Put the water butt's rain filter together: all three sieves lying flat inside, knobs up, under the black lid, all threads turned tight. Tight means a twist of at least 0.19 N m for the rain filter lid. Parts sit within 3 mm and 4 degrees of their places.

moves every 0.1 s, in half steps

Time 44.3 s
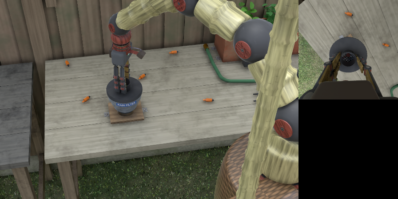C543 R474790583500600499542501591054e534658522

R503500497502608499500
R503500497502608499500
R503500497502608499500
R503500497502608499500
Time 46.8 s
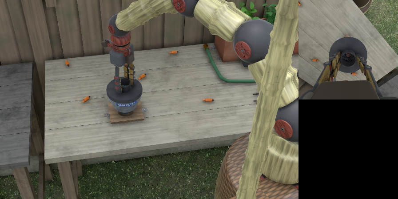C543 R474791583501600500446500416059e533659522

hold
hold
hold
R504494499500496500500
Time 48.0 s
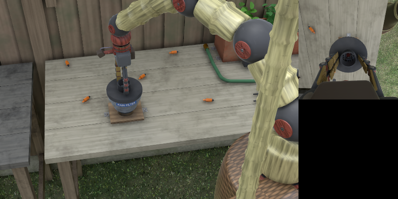C543 R474791583500600500534500406071e533658522

R504496499500398500500
R504496499500396500500
R504496499500396500500
R504496499500398500500
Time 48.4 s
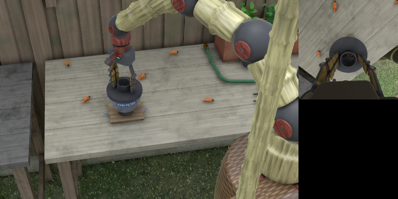C543 R474791583500600500591500458071e533658522

R504496499498398501500
R504496499498398501500
R502496499501398502500
R502496499501398502500
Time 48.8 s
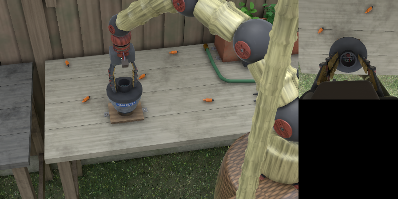C543 R474791583500600500594500534071e533658522

R503496497500396500500
R504496499500396500500
R504496499500398500500
R504496499500400500500
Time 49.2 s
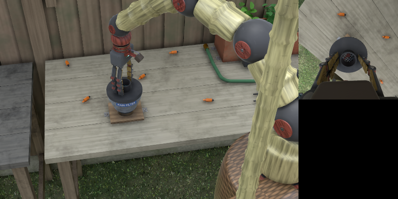C543 R474791583500600500543500590071e533658522

R502496499500412500500
R502496499500428500500
R504496499500444500500
R504496499500460500468
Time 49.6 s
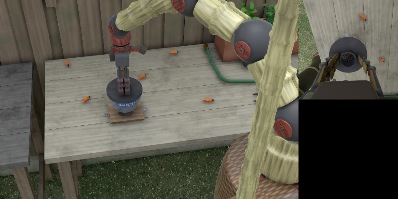C543 R474791583500600500491500600071e533658522

R504496499501480502500
hold
hold
hold
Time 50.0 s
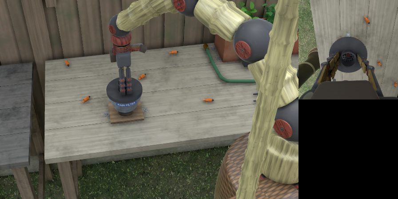C543 R474791583500600500478500598062e534658522

hold
hold
hold
hold
hold
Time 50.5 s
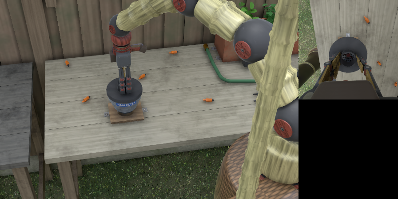C543 R474791583500600500478500598054e534658522

R501496498500514500500
R501496498500532500500
R501496498500550500500
R502496499500568500500
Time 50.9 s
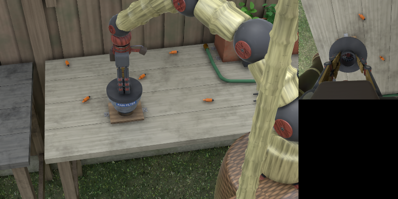C543 R474791583500600500495500600054e533658522

R502496499500586500500
R502498499500598500500
R502498499500604500500
R501498498501606502500
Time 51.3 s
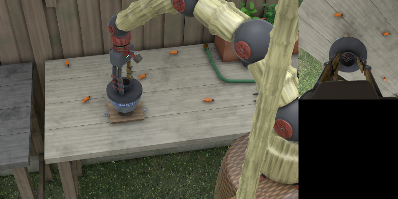C543 R474791583501600500566500575054e533659522

R501498498501606502500
R502498499500606500500
R502498499500606500500
R502498499502606499500
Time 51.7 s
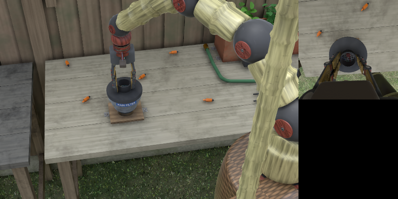C543 R474791583500600499599500514054e533659522

R502498499502606499500
R502498499502606499500
R502498499500606500500
R502498499500606500500
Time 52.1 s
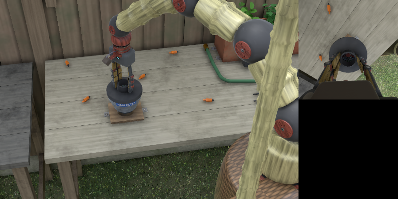C543 R474791583500600500572500430054e533659522

R502498499500606500500
R502498499500602500500
R502498499500590500500
R502498499500576500500
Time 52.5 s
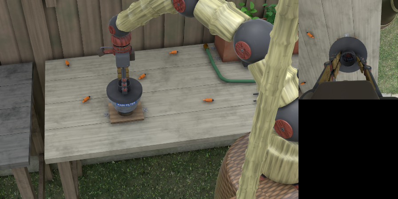C543 R474791583500600500504500400054e533659522

R502498499500562500500
R502498499500550500500
R502498499500540500500
R504498499500530500500
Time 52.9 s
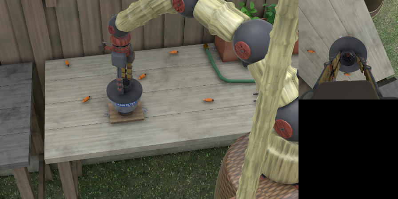C543 R474791583500600500467500406054e533659522

R506498498500518500500
hold
hold
R507498496500504500531
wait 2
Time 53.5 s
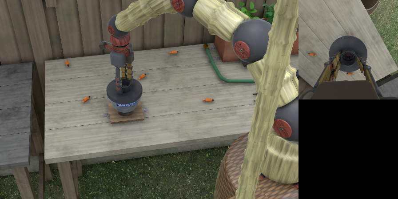C543 R473791583500600500460500408053e533659522

hold
hold
hold
hold
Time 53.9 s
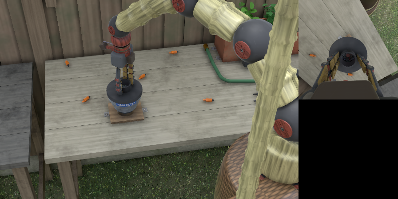C543 R474791583500600500459500409068e533659522

hold
R504496499
R504496499
R504494499
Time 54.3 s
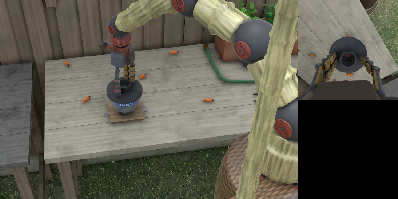C543 R474791583500600500459500409084e533659522

R504482499
R504464499
R505438496
R510418491
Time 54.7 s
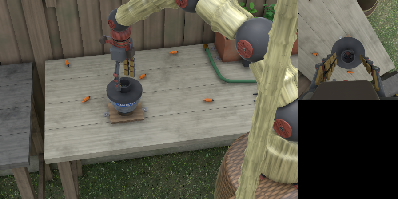C543 R474785583500600500459500409084e535654520

R518412482
R524418476
R522440477
R518464482
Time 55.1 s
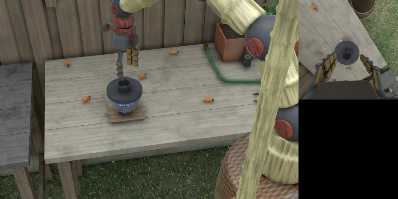C543 R479767578500600501459501409084e540641514

R510484491
hold
hold
hold
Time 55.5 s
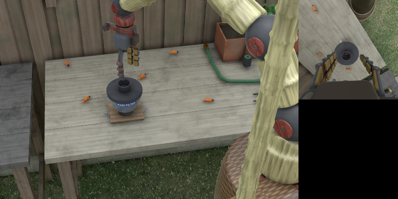C543 R479767578500600500459500409084e541640513

hold
hold
R506496498
R506496498
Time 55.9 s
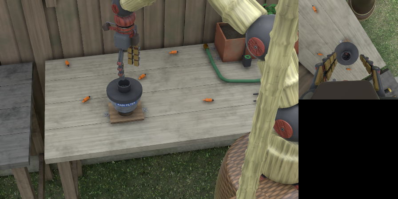C543 R479766577500600500459500409084e541640513

hold
hold
hold
hold
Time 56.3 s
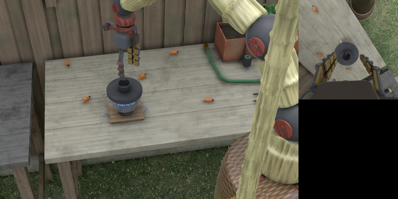C543 R479766577500600500459500409084e541640513

hold
hold
hold
hold
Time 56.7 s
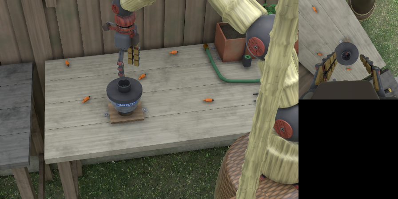C543 R479766577500600500459500409084e541640513

done
